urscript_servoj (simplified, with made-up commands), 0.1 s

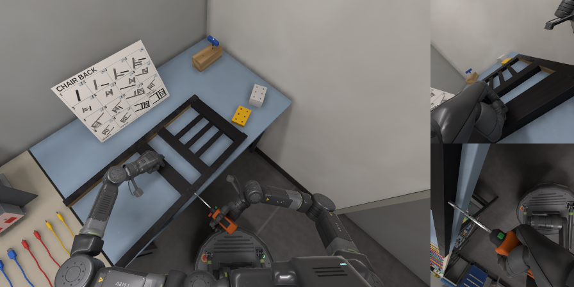R joints 57 13 -74 105 -89 68 -56, 238 169 13, -67 74 -2, 6 3 -100, 0, tips 15 40 119, 20 55 121, 4 44 121, -12 49 119, -29 63 109. L joints 61 83 -66 89 143 -44 -69, 493 396 34, 20 -31 -93, -67 65 -36, 0, tips 21 -44 80, 17 -47 124, 6 -44 75, -10 -41 66, -22 -39 60. Torso joints 198. Base. Camera 182 221 930, 42 -7 -90, -2 -100 7
right: servoj([0.9938, 0.2313, -1.2970, 1.8383, -1.5535, 1.1790, -0.9688])
right: rq_move(255)
right: set_thumb([0.015, 0.040, 0.119])
right: set_index([0.020, 0.055, 0.121])
right: set_middle([0.004, 0.044, 0.121])
right: set_ring([-0.012, 0.049, 0.119])
right: set_little([-0.029, 0.063, 0.109])
left: servoj([1.0678, 1.4420, -1.1496, 1.5473, 2.4976, -0.7670, -1.2057])
left: rq_move(255)
left: set_thumb([0.021, -0.044, 0.080])
left: set_index([0.017, -0.047, 0.124])
left: set_middle([0.006, -0.044, 0.075])
left: set_ring([-0.010, -0.041, 0.066])
left: set_little([-0.022, -0.039, 0.060])
set_torso([0.198])
set_base([0.000, 0.000, 0.0000])

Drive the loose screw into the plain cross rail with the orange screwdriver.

right: servoj([1.0023, 0.2133, -1.2866, 1.8024, -1.5278, 1.1876, -1.0001])
right: set_thumb([0.021, 0.070, 0.103])
right: set_index([0.020, 0.041, 0.116])
right: set_middle([0.005, 0.038, 0.118])
right: set_ring([-0.012, 0.048, 0.119])
right: set_little([-0.028, 0.060, 0.109])
left: servoj([1.0471, 1.4208, -1.1729, 1.5348, 2.4817, -0.7596, -1.2190])
left: set_thumb([0.021, -0.044, 0.081])
left: set_index([0.017, -0.041, 0.122])
left: set_little([-0.023, -0.039, 0.061])
set_torso([0.197])
set_base([0.000, 0.000, -0.0001])
